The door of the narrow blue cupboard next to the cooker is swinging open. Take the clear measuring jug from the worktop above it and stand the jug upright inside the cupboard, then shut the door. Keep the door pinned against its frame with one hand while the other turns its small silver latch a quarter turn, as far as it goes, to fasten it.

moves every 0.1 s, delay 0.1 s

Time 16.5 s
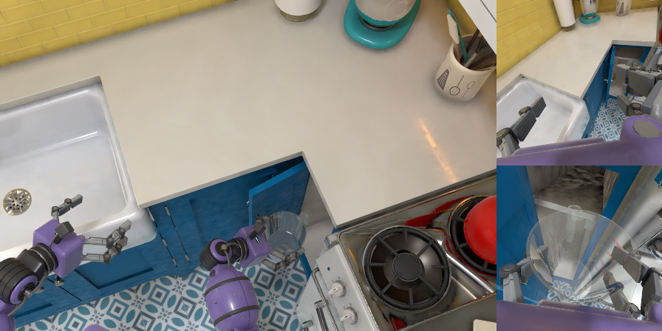C565 R524865362577552537543500410113e505815263 L415777350549549572582501443128e345765233

R504542502499497501500
R503531501499498501500
R502520501500498501500
R501510500
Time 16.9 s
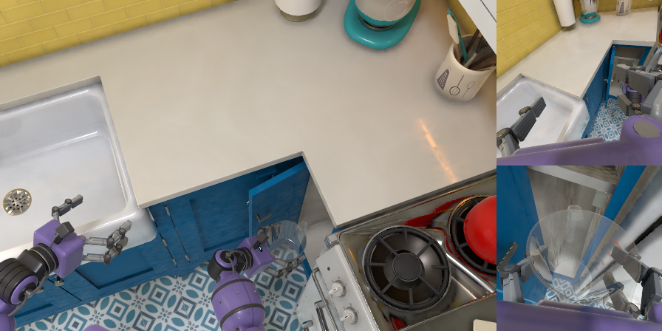C565 R525881363576552539546500411113e507815267 L415777350549550572582501443128e345765233

hold
hold
hold
R500500500 L500499500
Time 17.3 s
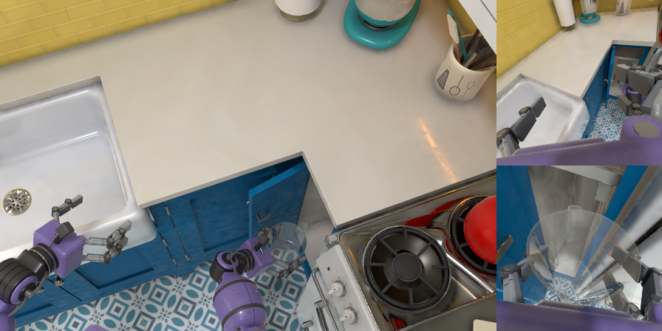C565 R525883363575553540547500412113e508815267 L415777350549549572582501443128e345765233

R500502499
R500504499e500505500 Le498501502
R500505499e501508499
R500506499e502510499 Le496504504
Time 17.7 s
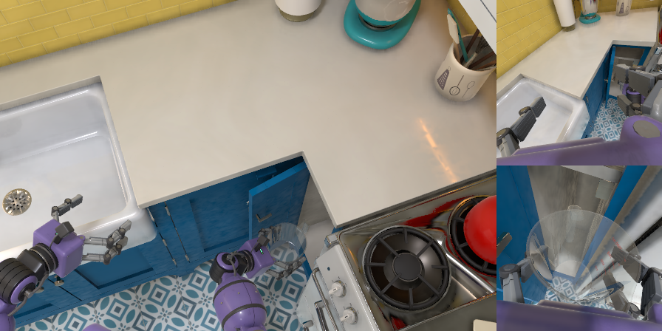C565 R526885362575553539547500412113e508816267 L415777350549550571582500443128e345765234

R500506501500500500500e502510500 Le496504504
R501509500e501511500 L500498500e496505505
R500510500e501513499 Le496506505
R499510500e502514499 Le495507506
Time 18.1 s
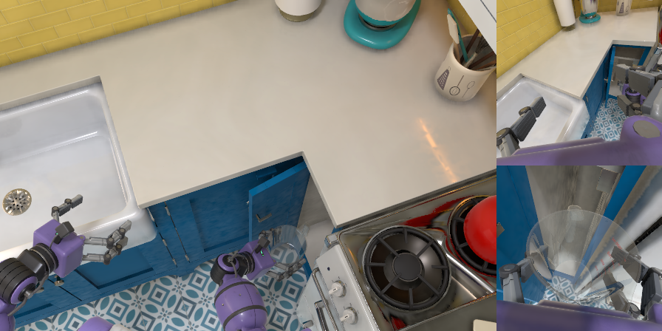C565 R526889362575553539547499412113e509822267 L415777350549550572582501443128e343768236

R499511499e502516499 Le495508506
R500512500e501517499 Le495508506
R500514500e501518499 Le495509507
R500515500e502519500 Le495509507
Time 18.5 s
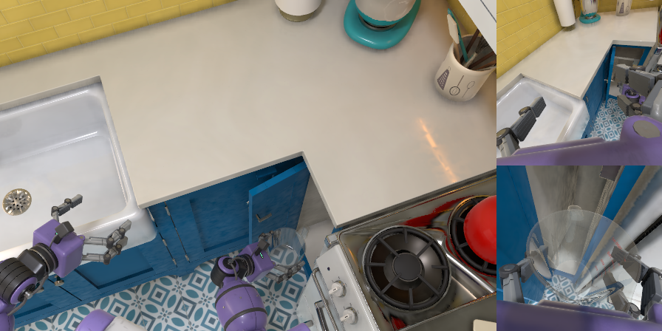C565 R526894362575553539547499411113e509827266 L415777350549550571582501443128e341771238

R500516500e502520500 Le494509508
R500516501e502521500 Le495510508
R500517501e501522500 Le495510509
R500518500e501522500 Le495510509
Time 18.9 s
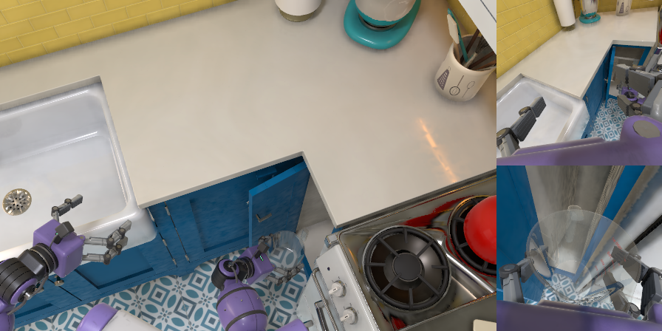C565 R526902362575553539547499412113e510836266 L415777350549550571582501443128e339775241

R500519500e502522500 Le496510509
R500519501e502521501 Le496510509
R500519501e501521501 L500500500e496510508
R499520500e501521501 Le497510509
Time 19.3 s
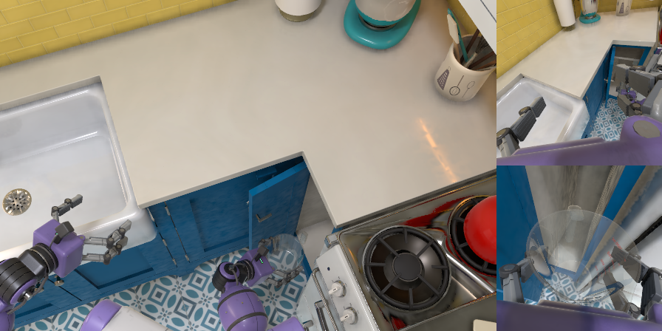C565 R526911362575553539547499411113e511845266 L415777350549550572582501443128e337779245

R499521500e501521501 Le497510509
R500522500e501520502 Le497509509
R500522500e501519502 Le497509509
R500521501e501519502 Le498508509
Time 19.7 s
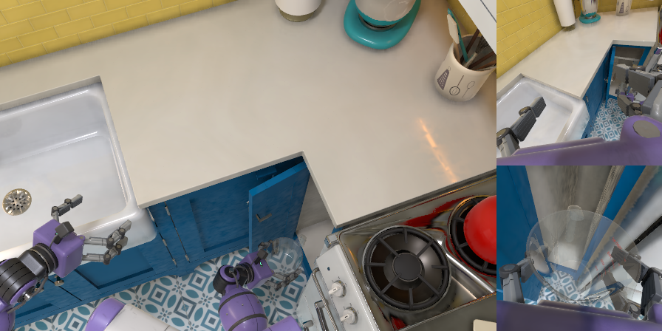C565 R526922362575553539546500411113e511856267 L415777350549550572582501443128e335785249

R500519501e501519501 Le498508509
R500519500e501519501 Le498509509
R499519500e501519501 Le498509509
R499520500e501519501 Le498508509
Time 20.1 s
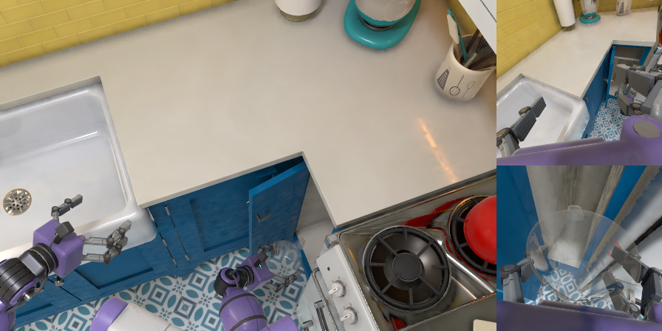C565 R526929362575553539547499412113e512862267 L415777350549550572582501443128e334788252

R500520500e501519501 Le498508509
R500519500e501519500 Le499508509
R500519500e501519500 Le499508510
R500520500e501519500 Le499509510
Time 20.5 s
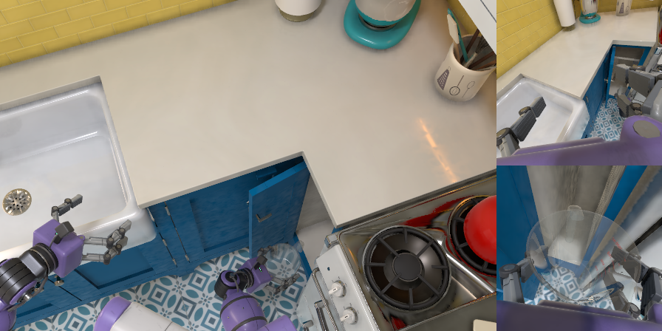C565 R526939363575553539547499412113e512873268 L415777350549550571582501443128e333792257

R500520500e501520500 Le499509510
R499520500e501520500 Le499509510
R500520500e501520501 Le499508511
R500518500e501520500 Le499508511
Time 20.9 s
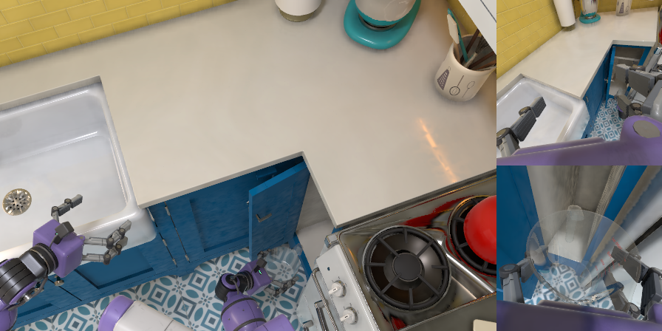C565 R526947362575553539547500412113e512880268 L415777350549549572582501443128e333795260

R500518500e501520500 Le499509511
R500519500e501520500 Le500509511
R500518500e501521500 Le500509512
R500516500e502521499 Le500509512
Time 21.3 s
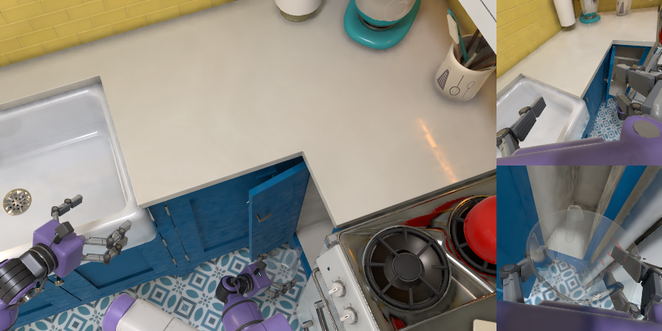C565 R526956362575553539547499412113e513888268 L415777350549550572582501443128e332799265

R500516501e502521499 L500501500e500509512
R500515501e501520499 Le500509512
R500514500e501518499 Le501508511
R500513500e501515500 Le501506510
